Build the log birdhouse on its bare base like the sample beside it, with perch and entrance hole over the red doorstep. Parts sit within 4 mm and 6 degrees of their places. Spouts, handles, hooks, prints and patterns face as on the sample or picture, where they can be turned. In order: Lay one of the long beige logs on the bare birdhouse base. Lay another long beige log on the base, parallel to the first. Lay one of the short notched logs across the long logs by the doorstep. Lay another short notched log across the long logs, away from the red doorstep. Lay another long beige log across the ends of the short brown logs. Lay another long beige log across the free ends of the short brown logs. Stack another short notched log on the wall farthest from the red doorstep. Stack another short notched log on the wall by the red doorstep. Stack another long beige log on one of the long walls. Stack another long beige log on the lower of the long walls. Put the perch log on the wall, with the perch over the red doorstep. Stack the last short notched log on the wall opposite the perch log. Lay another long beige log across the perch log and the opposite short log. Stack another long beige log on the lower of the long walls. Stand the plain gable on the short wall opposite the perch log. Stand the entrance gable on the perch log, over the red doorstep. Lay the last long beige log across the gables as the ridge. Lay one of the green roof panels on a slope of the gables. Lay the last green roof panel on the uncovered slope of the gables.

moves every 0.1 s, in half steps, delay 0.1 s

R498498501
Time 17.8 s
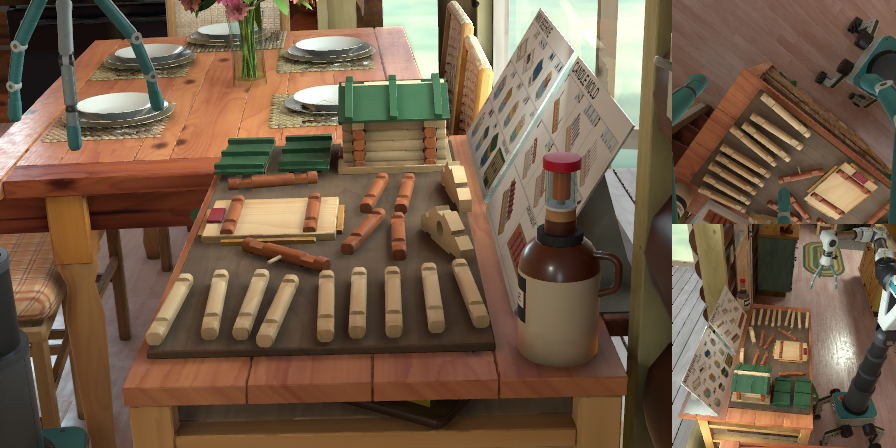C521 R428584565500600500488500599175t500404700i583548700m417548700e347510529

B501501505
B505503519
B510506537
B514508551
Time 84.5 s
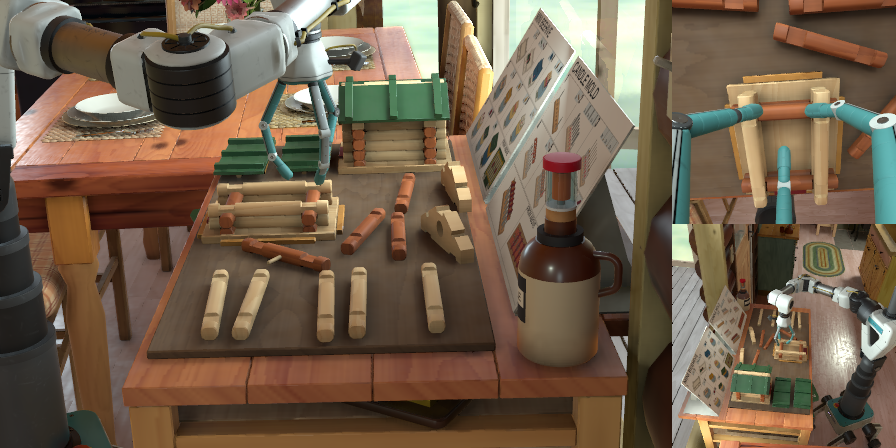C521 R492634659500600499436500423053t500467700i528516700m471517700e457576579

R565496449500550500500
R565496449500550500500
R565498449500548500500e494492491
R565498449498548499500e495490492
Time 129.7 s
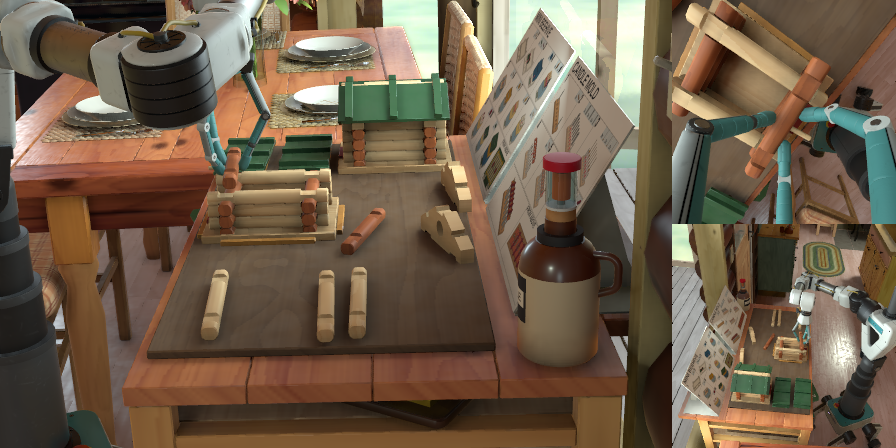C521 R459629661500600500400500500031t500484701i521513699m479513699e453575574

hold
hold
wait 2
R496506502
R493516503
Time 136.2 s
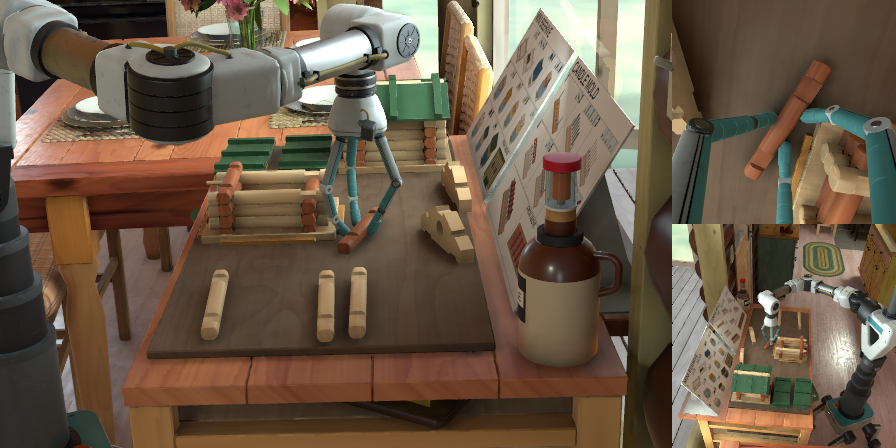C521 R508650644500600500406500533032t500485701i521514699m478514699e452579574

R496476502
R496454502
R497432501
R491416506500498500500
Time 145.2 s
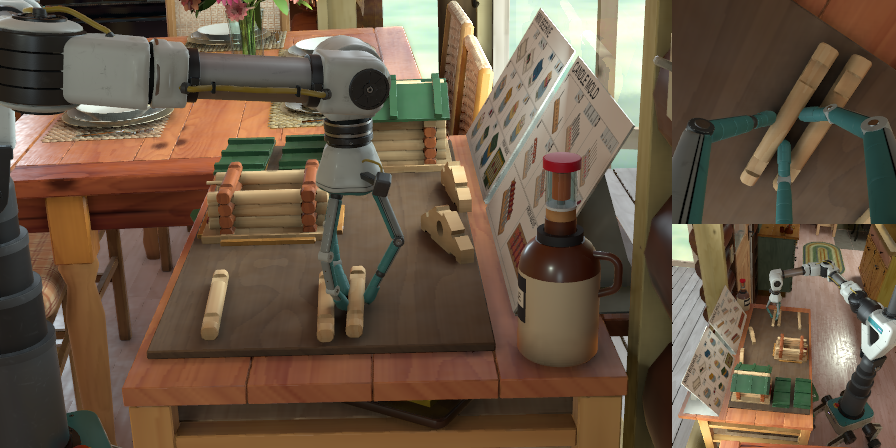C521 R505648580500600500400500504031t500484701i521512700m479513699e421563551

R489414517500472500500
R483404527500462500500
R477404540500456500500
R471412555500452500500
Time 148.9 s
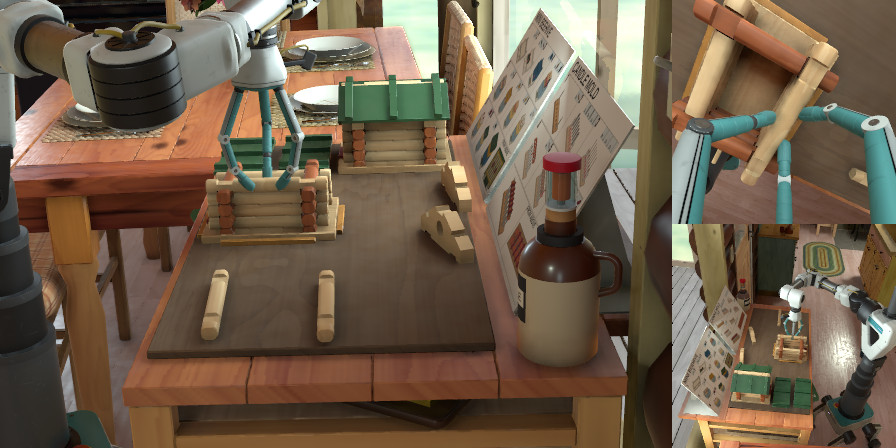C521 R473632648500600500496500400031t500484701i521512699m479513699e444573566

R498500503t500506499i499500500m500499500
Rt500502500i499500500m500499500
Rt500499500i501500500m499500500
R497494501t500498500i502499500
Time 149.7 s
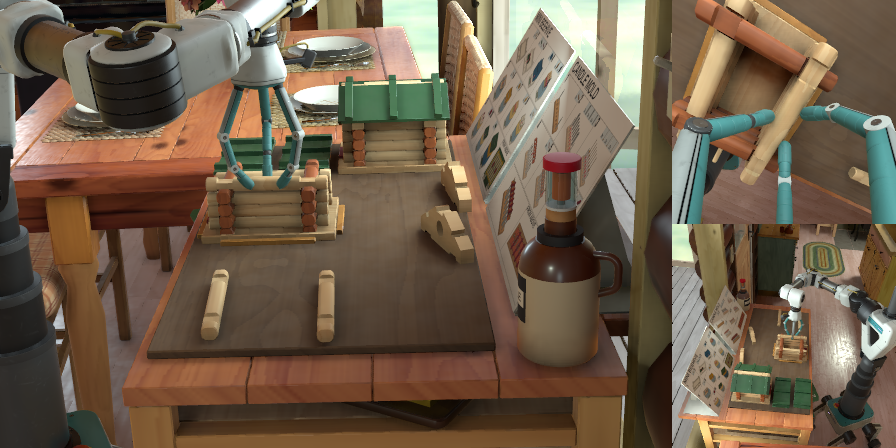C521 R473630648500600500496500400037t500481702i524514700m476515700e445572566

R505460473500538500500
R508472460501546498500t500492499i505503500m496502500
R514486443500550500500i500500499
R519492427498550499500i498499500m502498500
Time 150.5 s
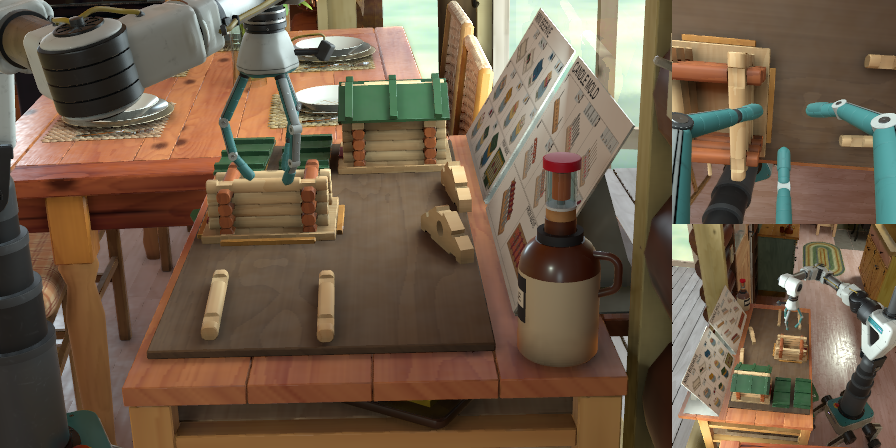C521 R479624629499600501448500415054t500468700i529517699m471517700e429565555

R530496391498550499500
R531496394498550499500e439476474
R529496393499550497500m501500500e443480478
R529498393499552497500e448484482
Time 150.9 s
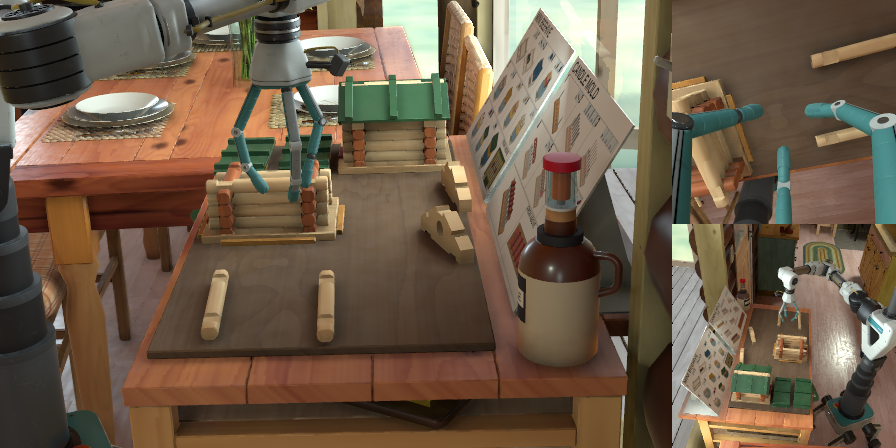C521 R484624611500600500425500433053t500468700i528516699m471517700e418560551

R529504393499552497500e455484486
R529514396500552500500e462486488
R528532402500552500500e470490491
R524548412500552500500e478492493
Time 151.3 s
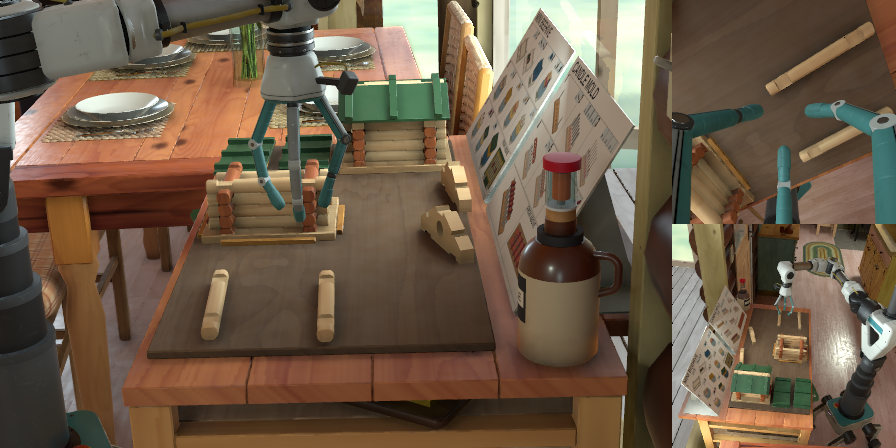C521 R490625593500600501409501458052t500468700i528516699m472517700e412558548

R519562427498552499500e484496495
R514568440498550499500e492500497
R511560460498544499500
R507546474498536499500
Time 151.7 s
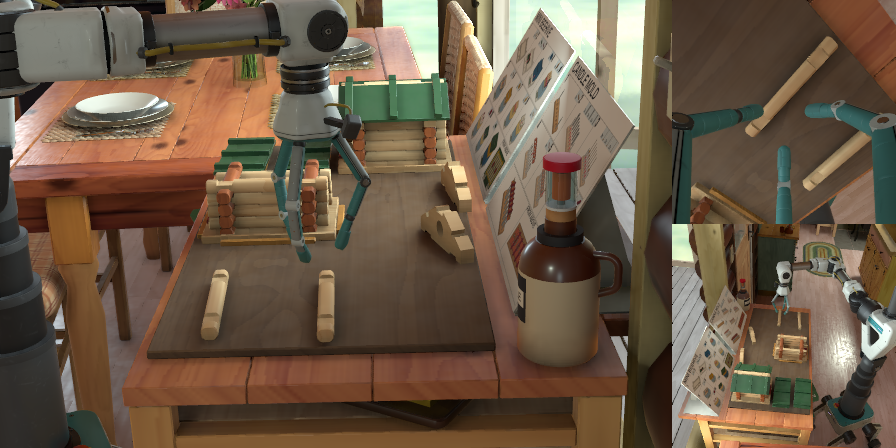C521 R493636581500600501401500487052t500468700i528516699m472517700e410558548

R501526487498524499500
hold
R498502499
hold
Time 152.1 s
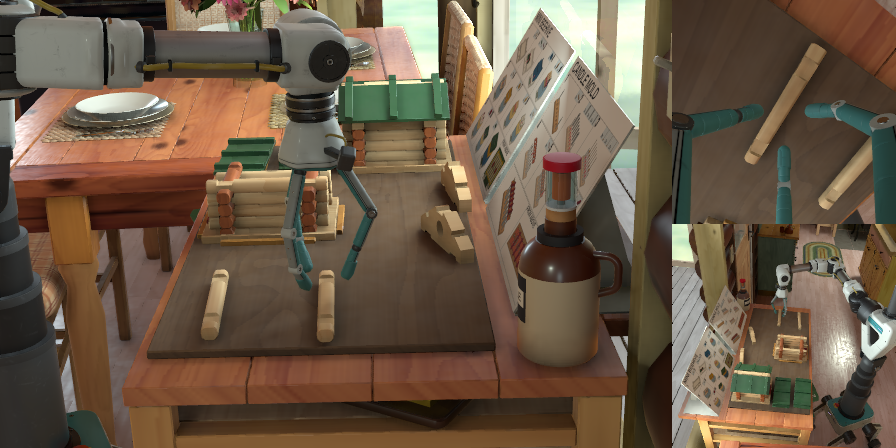C521 R494641578500600500400500500052t500468700i528516699m472517700e410558548

hold
R499512502t500502500i498499500m502499500
R499526502t500507498i493496498m507495498
R500538500t500503500i498499500m502499500
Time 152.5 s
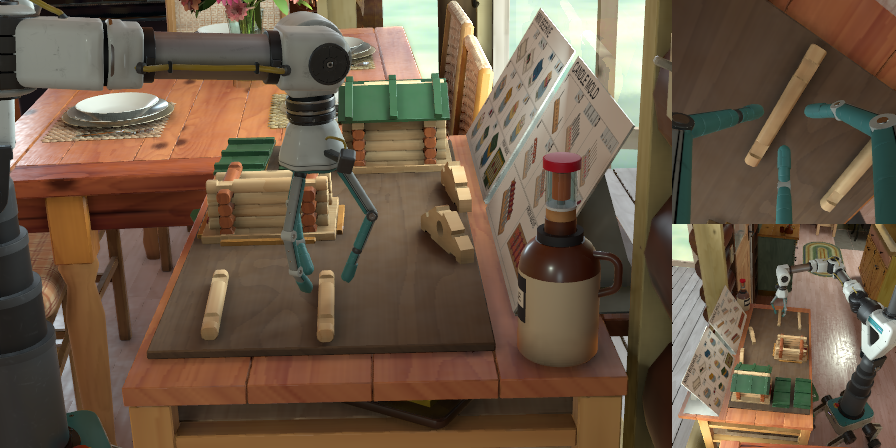C521 R494643578500600500400500500047t500470700i526515699m474515699e410558548

R499540502t500504499i496498499m504497499
R499534502t500498501i502501501m498501501
R497524501
R497514501
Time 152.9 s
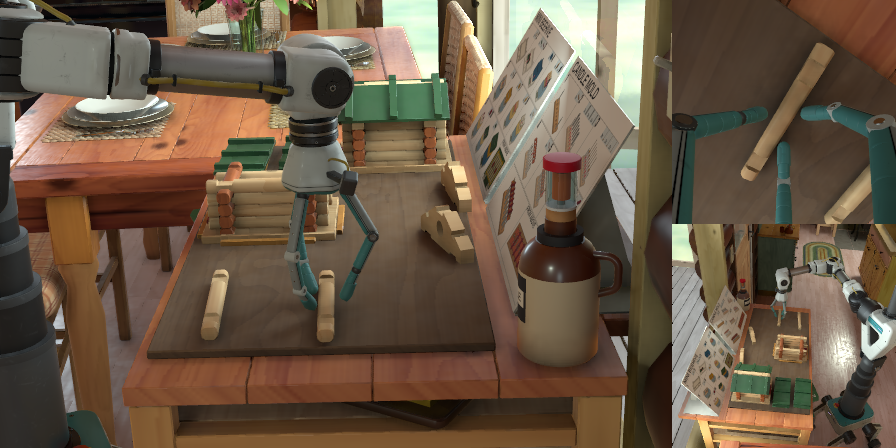C521 R495649578500600500400500500044t500471700i525514699m475514699e412558548

hold
hold
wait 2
Rt500503501i496497500m504498500
hold
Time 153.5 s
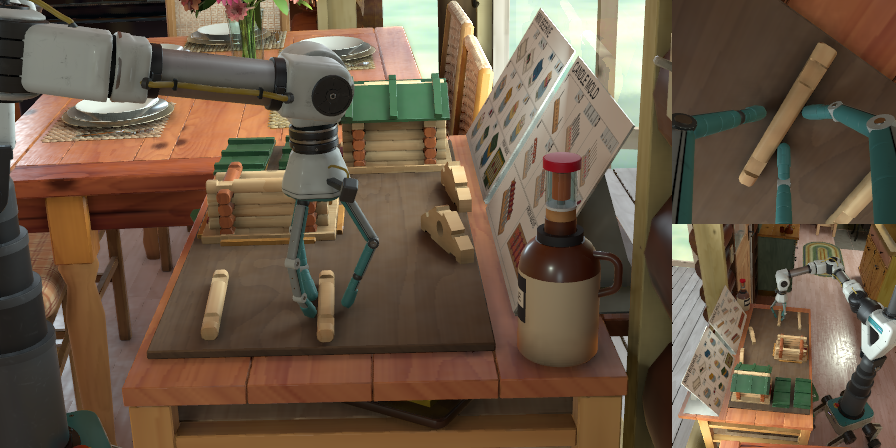C521 R495650578500600500400500500045t500471700i526515699m475514700e412558548

Rt500503501i496498500
Rt500504501
Rt500504501
Rt500505500
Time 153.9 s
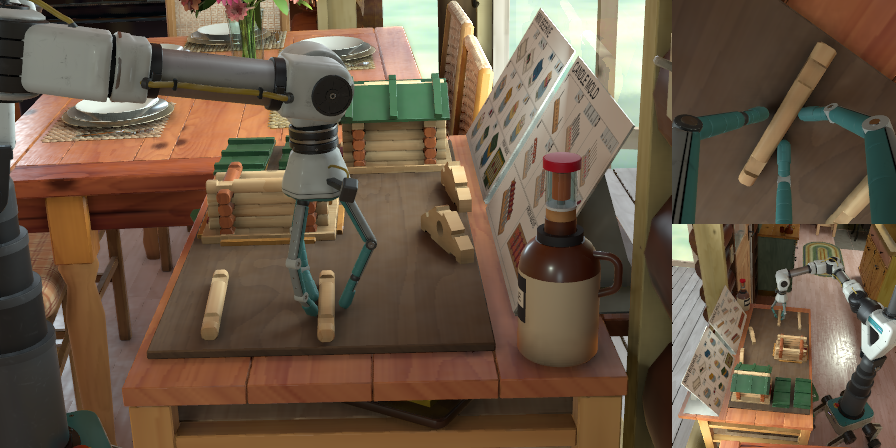C521 R495650578500600500400500500037t500476701i521512699m478513700e412558548

Rt500506499
Rt500507499
Rt500506500
Rt500505500
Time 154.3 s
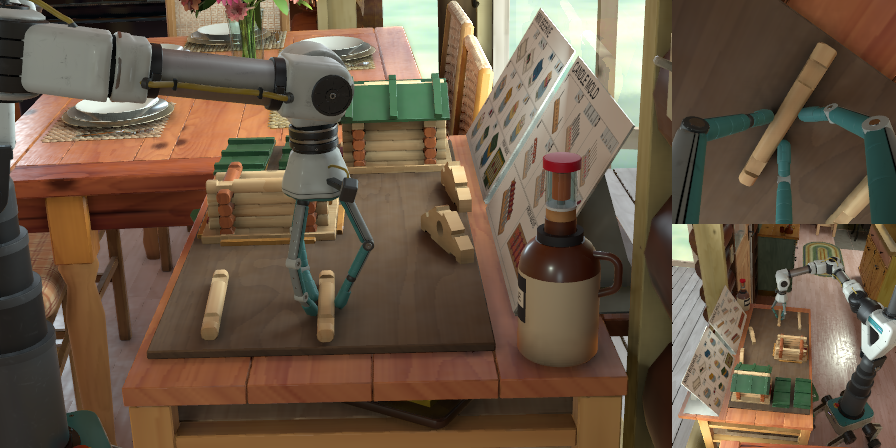C521 R495650578500600500400500500033t500482701i521513699m479513700e412558548

Rt500506500i500498501m501498500
Rt500508499i500497501m501496500
Rt500509497i499495500m501495499
Rt500510497i499494499m502493499
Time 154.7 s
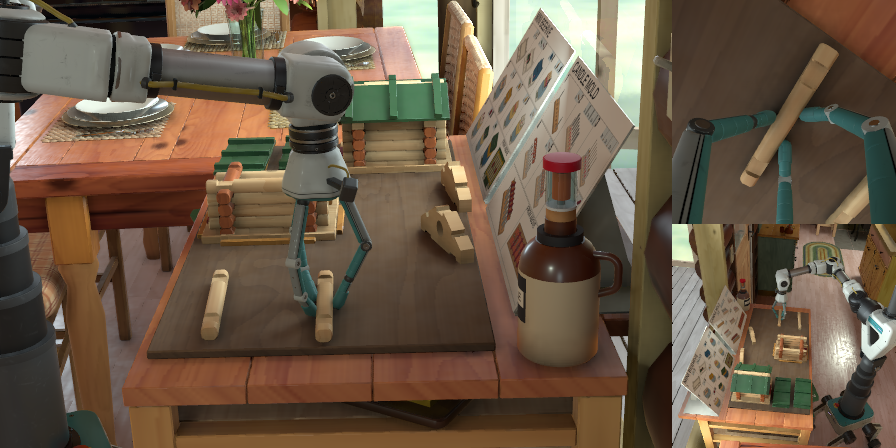C521 R495650578501600500400501500031t500484702i521514700m479514700e412558548

R496492502i499493498m502492498
R496480502
R497458505500494500500
R495436511500486500500
R492418524500474500500
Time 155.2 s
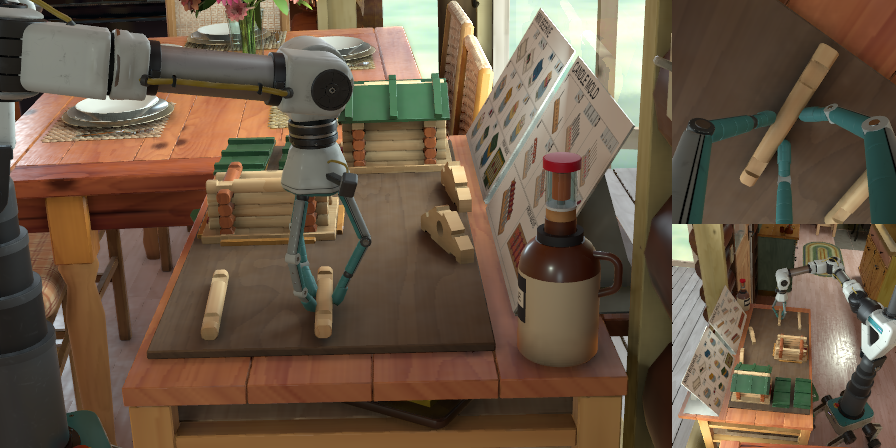C521 R495646578500600500400500499031t500484702i521513700m479513699e411558548

R490406539500464500500
R487402555500456500500
R482404574500454500500
R478420592501452503500
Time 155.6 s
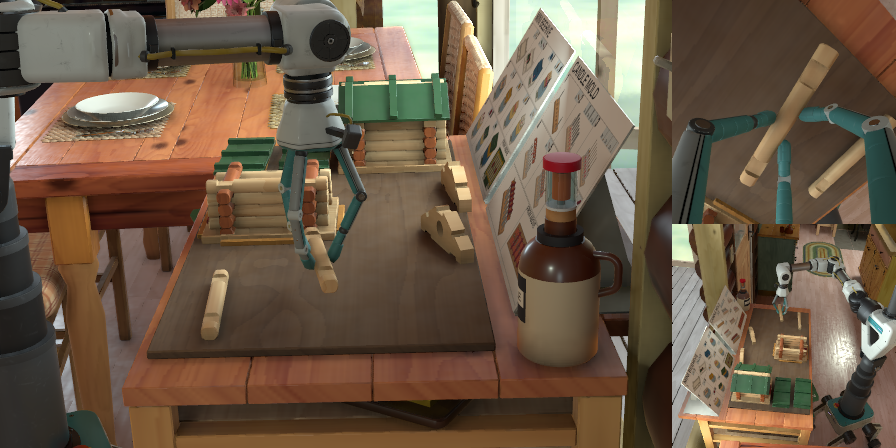C521 R493632585501600500402501478031t500484702i521513699m479513699e411557548

R472442610501452503500
R471464623500452500500
R468480631500452500500
R467490633500452500500
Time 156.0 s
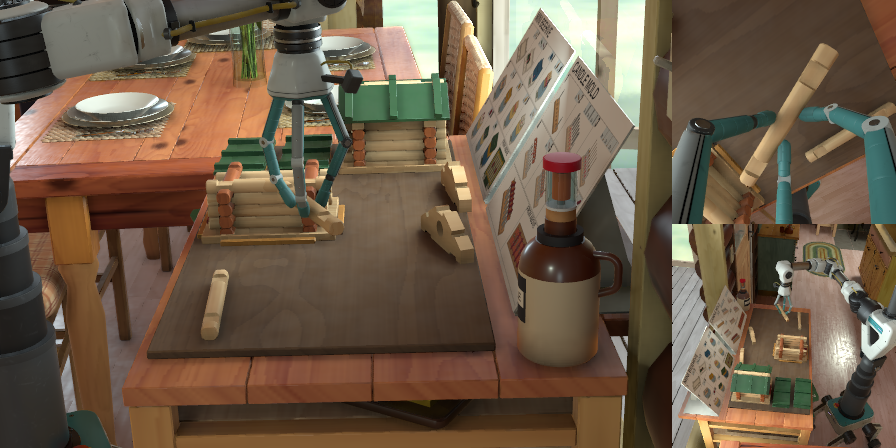C521 R489623603500600500412500453031t500484702i521513699m479513699e419560551

R468494635502454501500
R468496635502454501500
R467496637502454501500
R467496637500452500500e588532555
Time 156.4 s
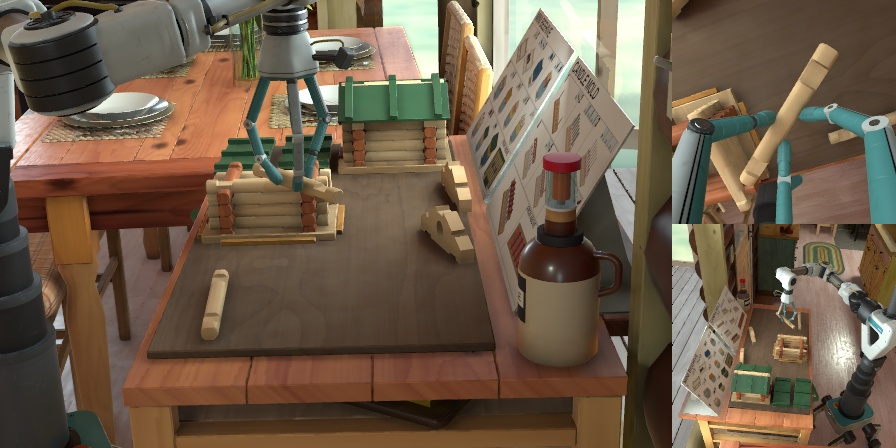C521 R485622625500600500428500431031t500484702i521513699m479513699e433567557

R468498635500452500500
R467498633500452500500
R467498633502452501500
R470498625502452501500
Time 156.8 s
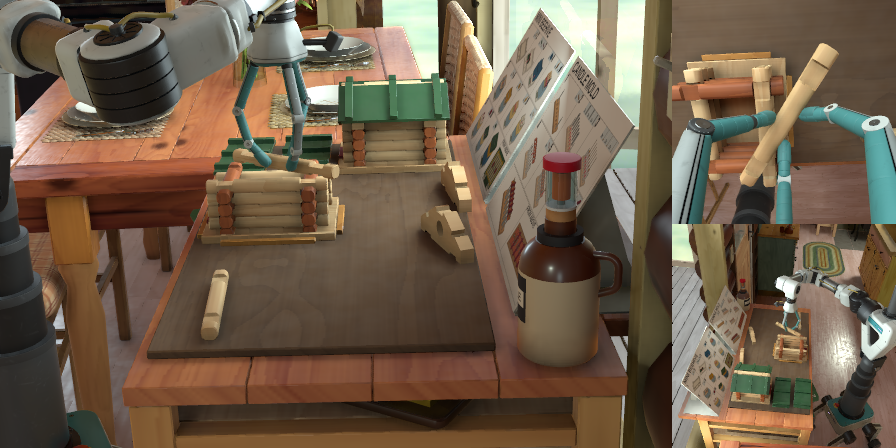C521 R480622647500600500450500414031t500484702i521513699m479513699e449572570

R471500614502454501500
R476506596500454500500
R479516579500452500500
R484522560500456500500
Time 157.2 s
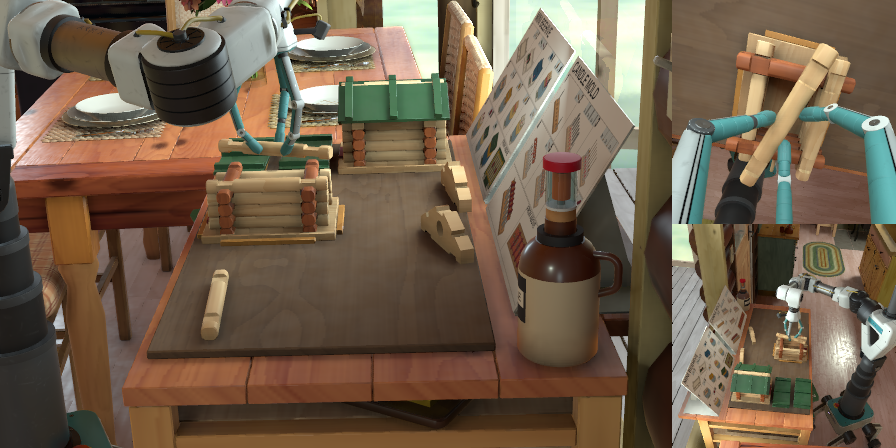C521 R475623665499600500475500403031t500484702i521513699m479513699e461576584

R486522541502462501500
R491516525503472499500
R494508513
hold
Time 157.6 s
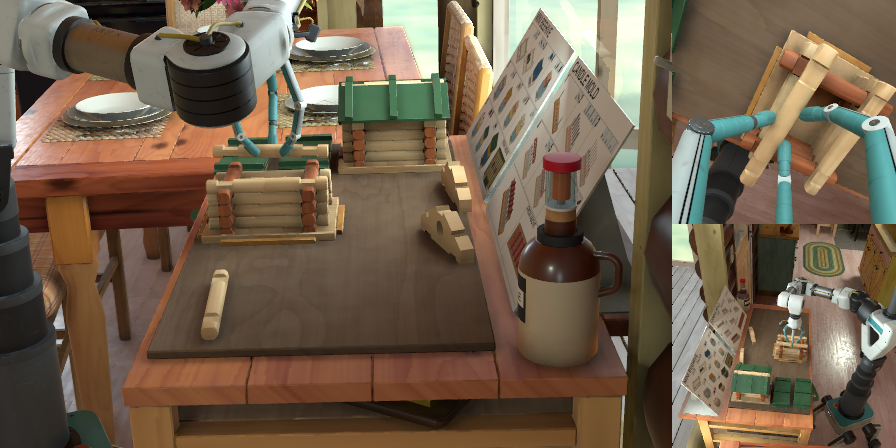C521 R474627672499600500495500400031t500484702i521513699m479513699e463578588

hold
hold
R497498501498500499500
hold
hold
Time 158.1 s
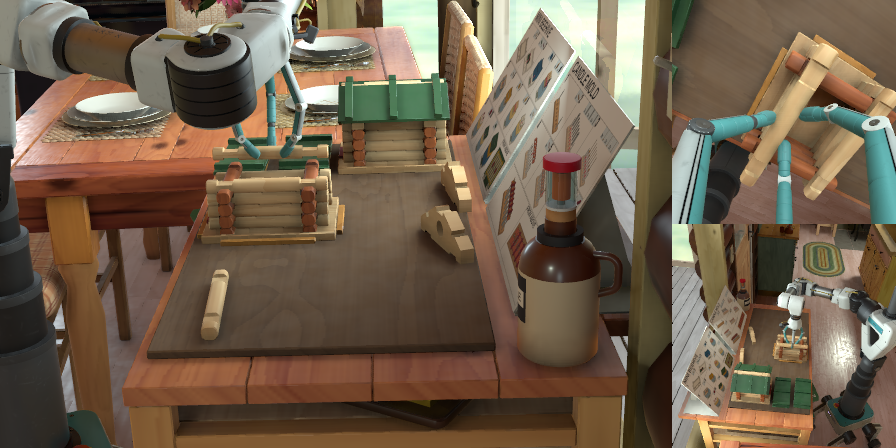C521 R474627672499600501497501400031t500484702i521513699m479513699e463579588

R499506502
R500514500
R500520500
R497522501
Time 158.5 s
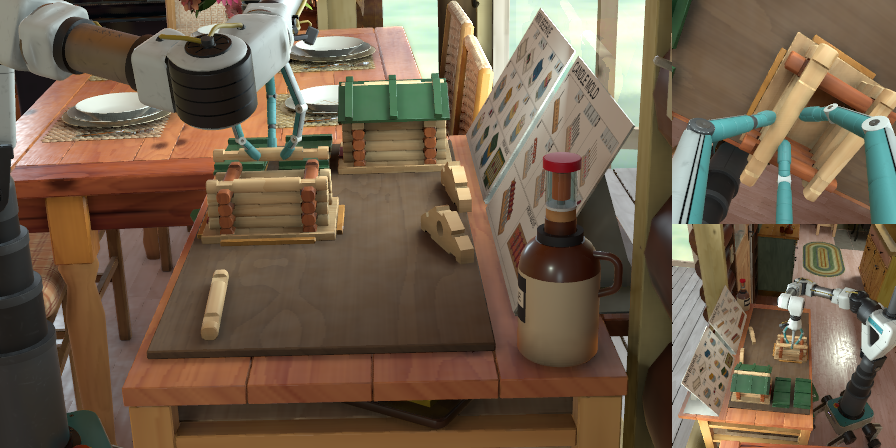C521 R474629672500600500497500400031t500484702i521513699m479513699e463579588

R497520501498500499500
R497516501
hold
hold
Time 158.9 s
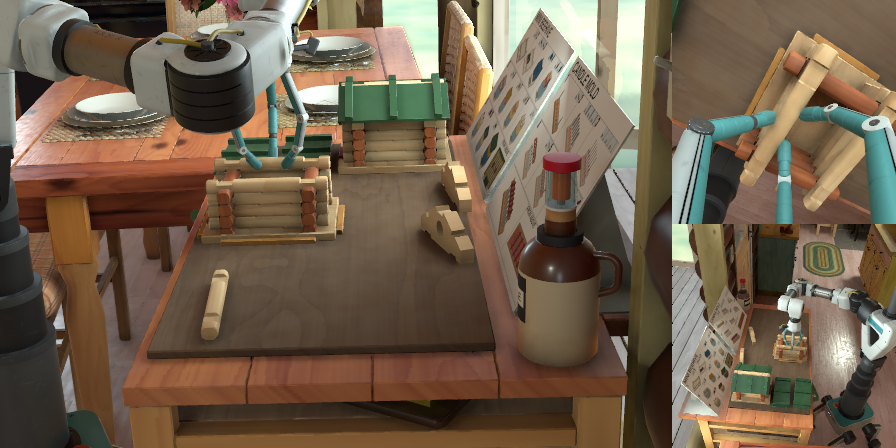C521 R474632672500600500497500400031t500484702i521513699m479513699e463580588

hold
hold
hold
R497500501
hold
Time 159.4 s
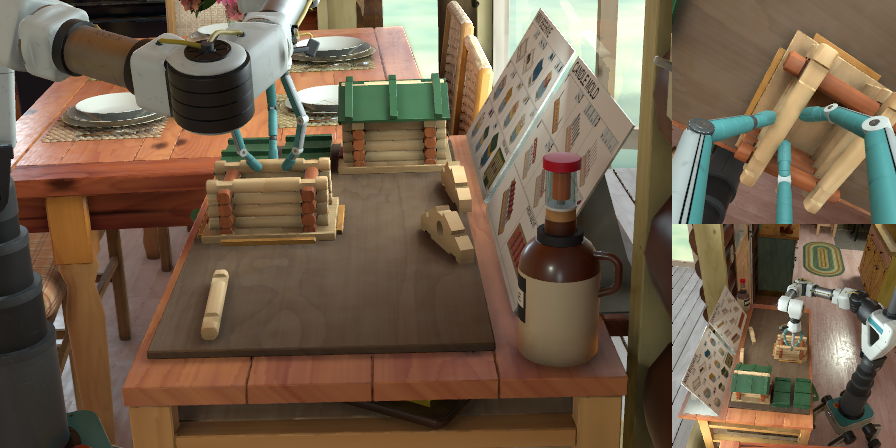C521 R474632672500600500497500400031t500484702i521513699m479513699e462580587

hold
R497502501t500504499i500499500m500499500
Rt500501500i500500501m500500501
R497500501t500499500i501500500m499500500
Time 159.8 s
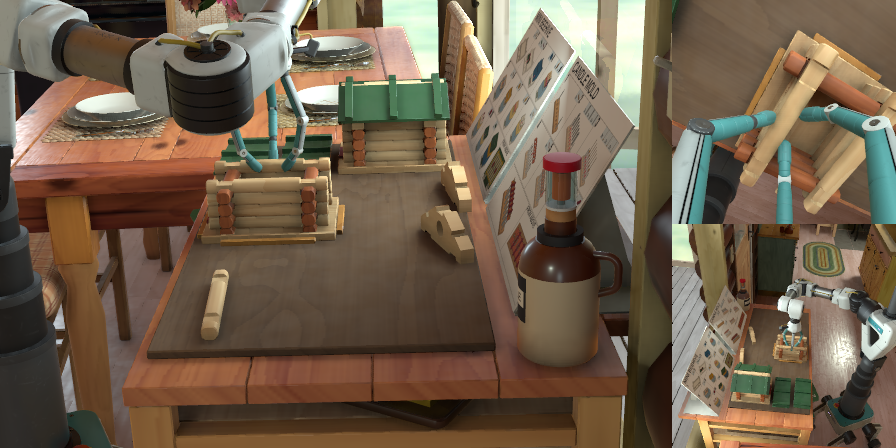C521 R474633672500600500497500400032t500484702i521514700m479514700e462580587

R497496501t500498500i502500500m498500500
R497486501t500498500i503501500e499488494
R497474501t500497500i503501500m497501500
R501458503500506500500t500490499i508504500m492504500
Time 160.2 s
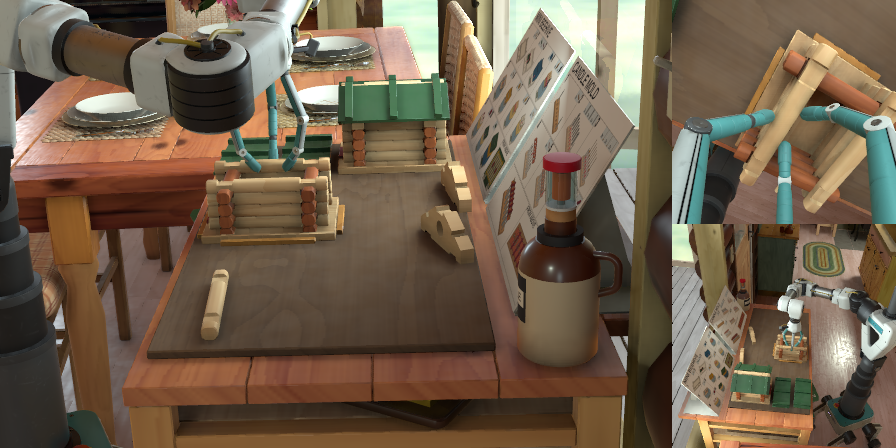C521 R474631672500600500497500400037t500481702i524515700m477514700e463579587

R505452503500514500500t500485498i510505500m489506500e504472500
R518458504500526500500t500488498i508504500m492504500e504468500
R531472507500538500500t500495499i502501500m497501500e505474503
R550484510500544500500i498499500m502499500
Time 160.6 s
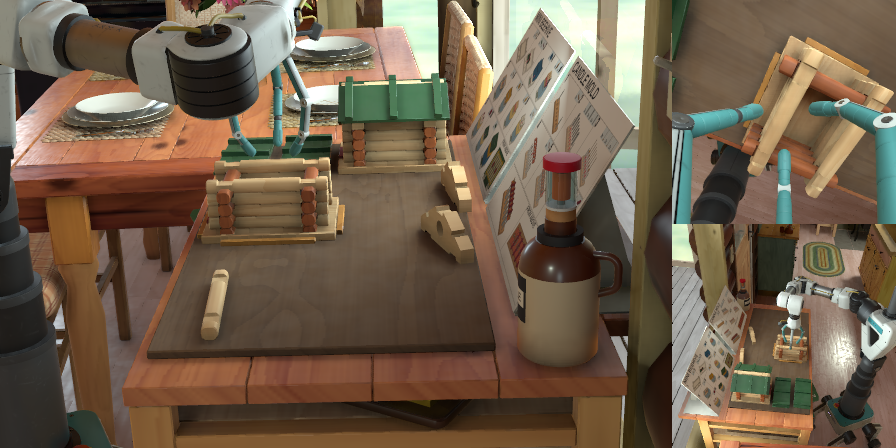C521 R477625673500600500484500401060t500466700i533519700m467519700e464575588

R565492512500548500500i497498500m503498500
R584496517500550500500i496498500m504498500
R597498518500550500500i497498500m503498500
R606498519500550500500
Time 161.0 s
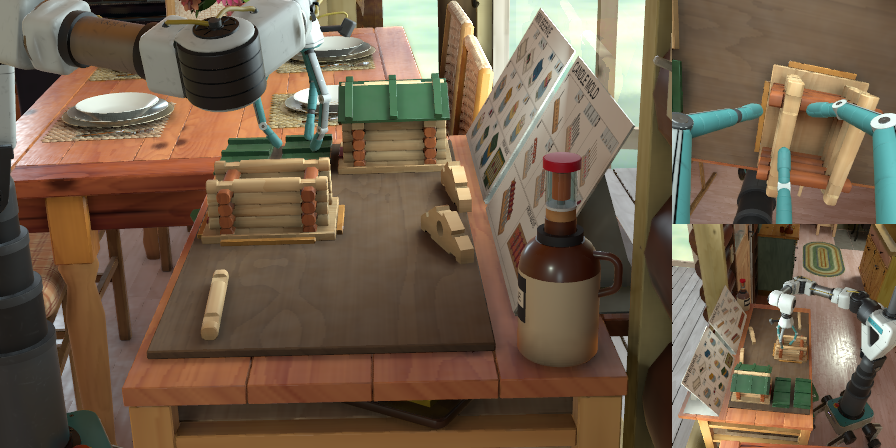C521 R490624675499600500458499409054t500467700i529517700m471517700e467574593

R610498519499550497500
R612498520499550497500
R612498520499550497500
R612498520499550497500
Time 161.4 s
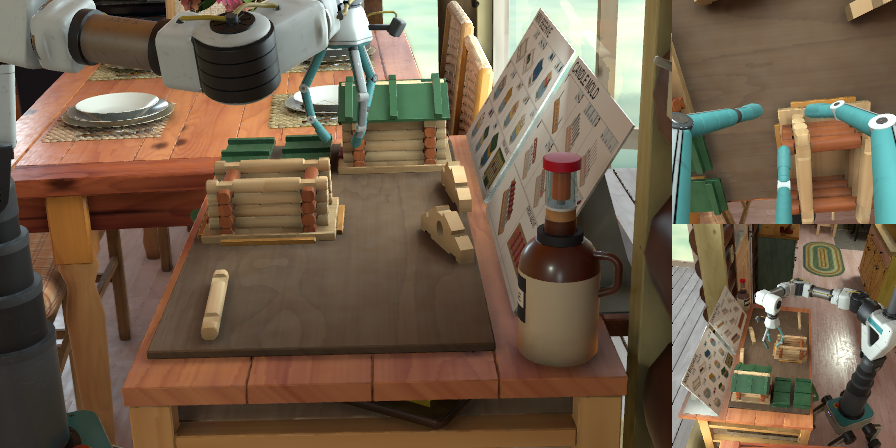C521 R509624678498600500434499425053t500467700i528516700m472516700e471574601

R612498520499550497500
R610498519499548497500
R609500518499548497500
R603504517499550497500
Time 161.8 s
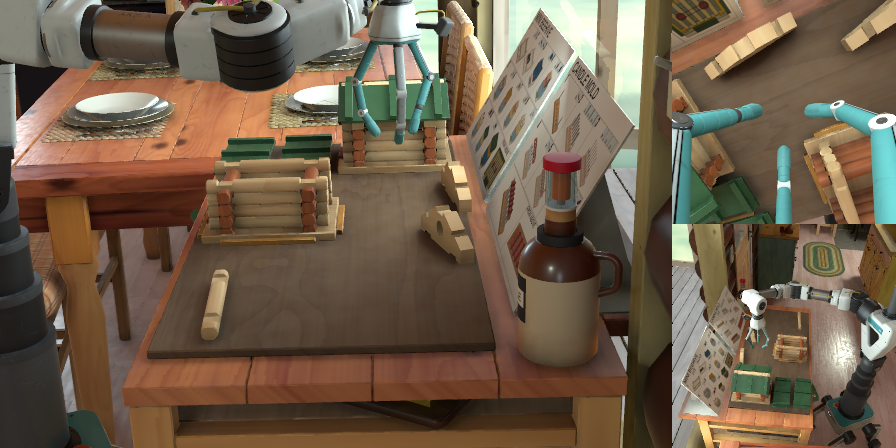C521 R528624681498600500415499447053t500467700i528516700m472516700e475572613

R593514518499550497500
R578528515499550497500
R561538512499548497500
R542538508499544497500
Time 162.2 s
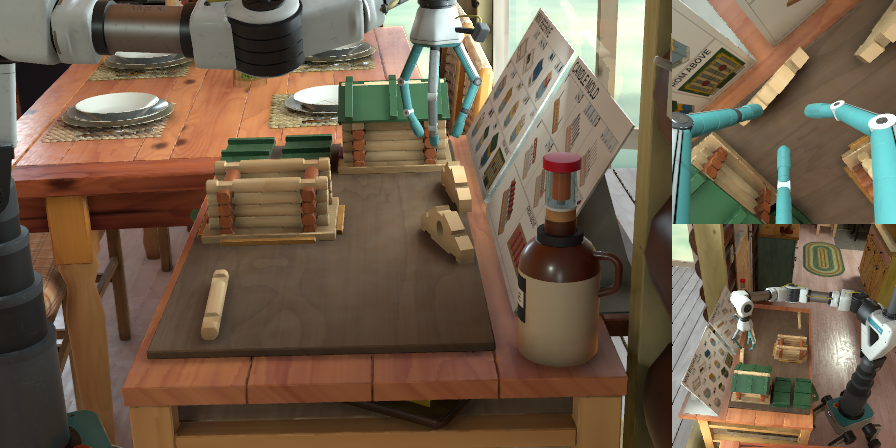C521 R542629684498600500404498473053t500467700i528516700m472516700e478571624

R527532505499536497500
R514520504499524497500
hold
hold
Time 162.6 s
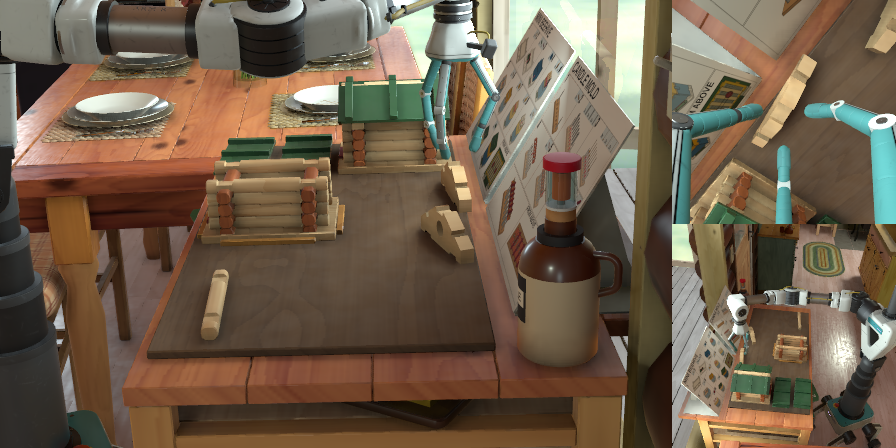C521 R546633684499600500401499489053t500467700i528516700m472516700e478573628

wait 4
R497496501
hold
hold
R497510498t500503499i497498499m503499499
R497524498t500508498i491495498m508495498
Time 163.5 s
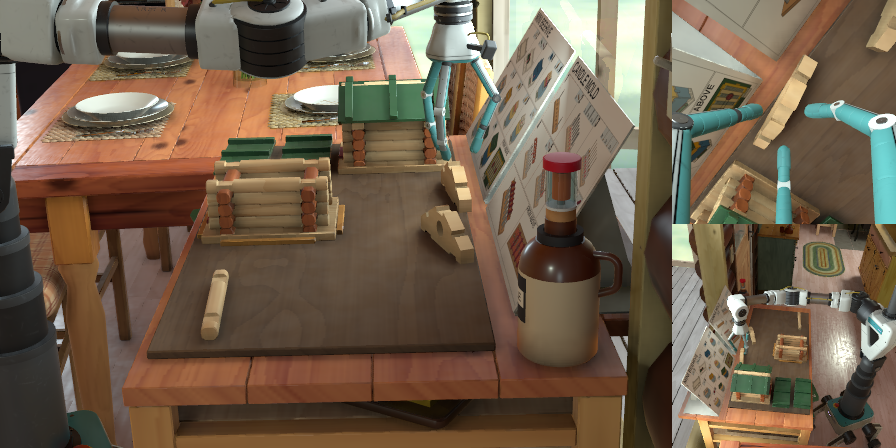C521 R547633684499600500401499490053t500467700i528516700m472516700e478573627

R497536498501500498500t500502499i498499499m502499499
R497538498t500506499i493496499m507496499
R496530500t500498501i503502501m497502501
R497522501m498501501
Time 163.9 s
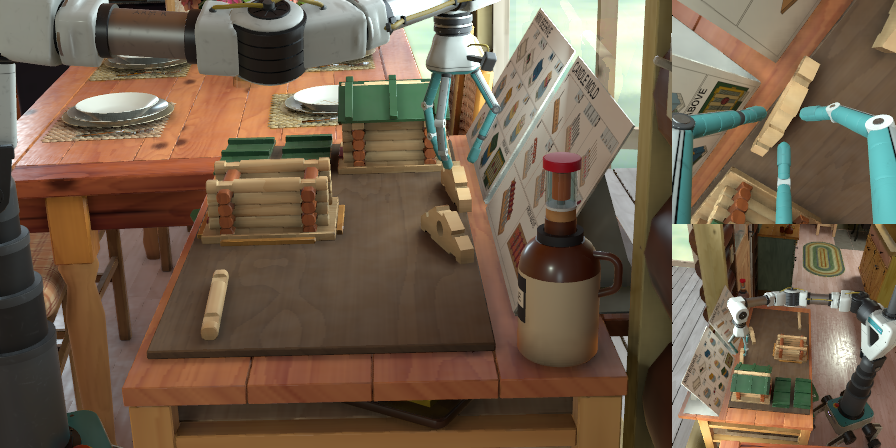C521 R547639684500600500401500490039t500473698i522513698m478513698e478576626

R496512502
R496506502
hold
hold
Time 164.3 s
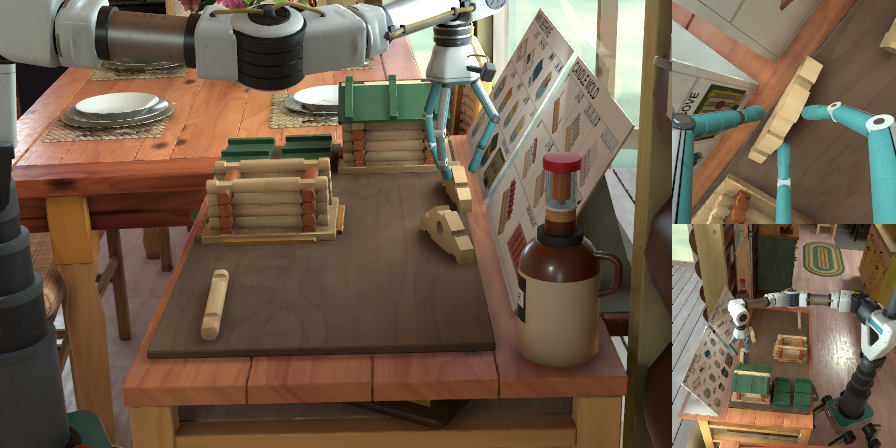C521 R547642684500600500401500490045t500471699i525515699m475514699e478577626

hold
Rt500503501i496498500m504498500
R497496501
Rt500503501i497498500
Rt500503501
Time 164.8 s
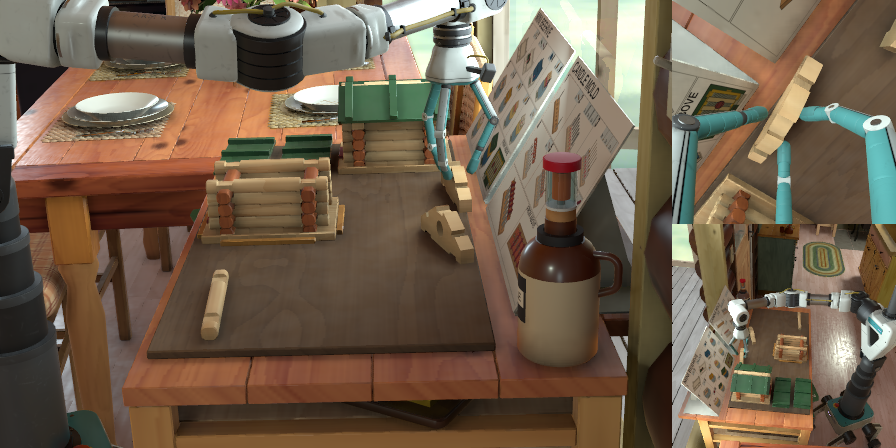C521 R547642684500600500401500490038t500474700i521513699m478513699e478577626

Rt500504501
Rt500504500
Rt500506500
Rt500506500
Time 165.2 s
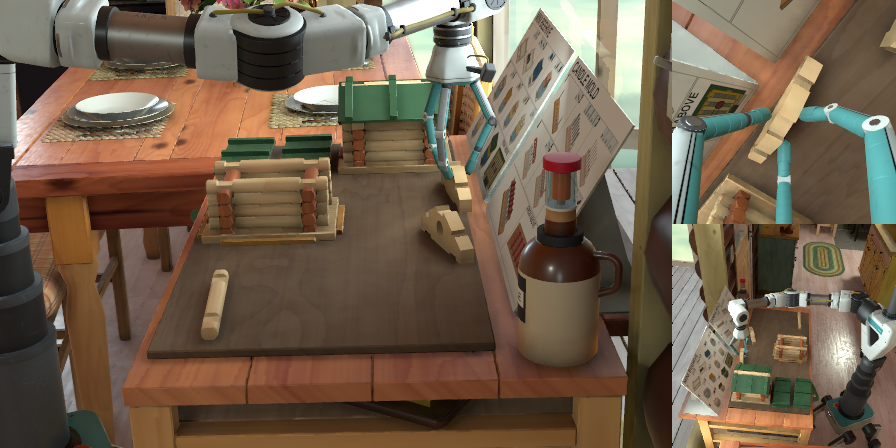C521 R547642684500600500401500490035t500479701i521513699m479513699e478577626

Rt500506500
Rt500506499
Rt500507499m500499501
Rt500508498i499498500m500497500
Rt500508498i499496500m501496500
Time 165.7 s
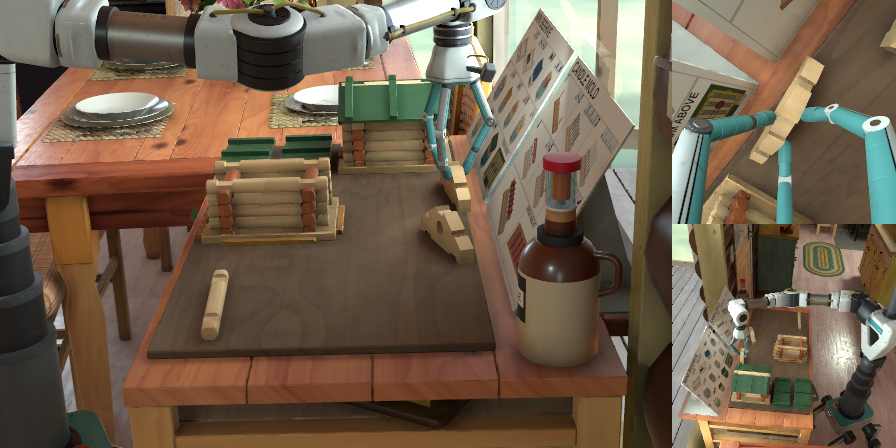C521 R547642684500600500401500490032t500484701i521514700m478514700e478577626

Rt500509497i498494500m501494500
R497492501t500510497i498492500m501493499
R497480501i498491499m502491499
R491460499
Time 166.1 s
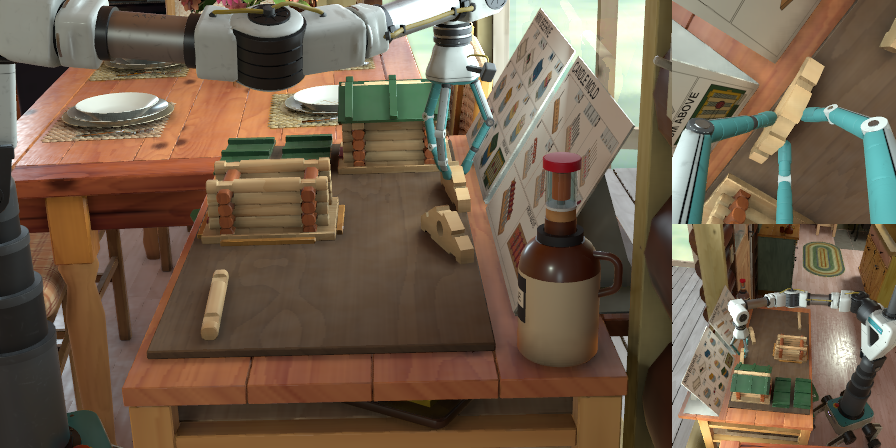C521 R547641684500600500401500490031t500485701i521513700m479513700e478576626

R482438496
R465420488500502500500
R444408480
R426406471500504500500
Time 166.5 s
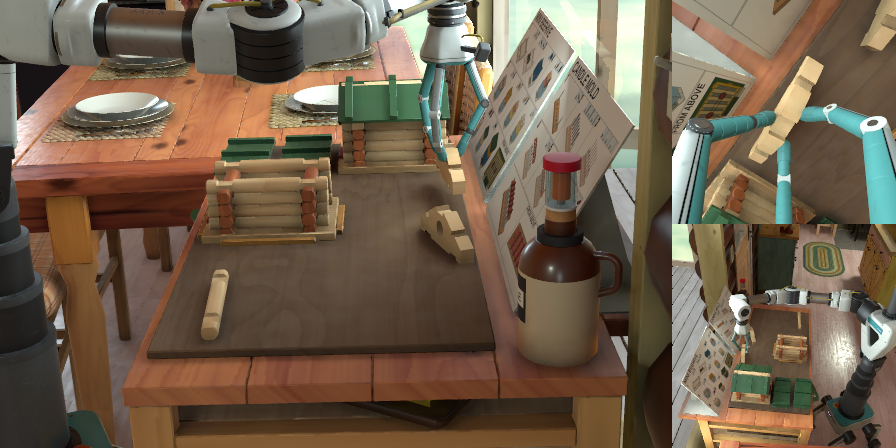C521 R542630682500600500400500490031t500484701i521513700m479512700e477572621

R409410465499506502500
R398422460499508502500e476468414
R388436456499508502500e470460408
R380456451499508502500e462464401
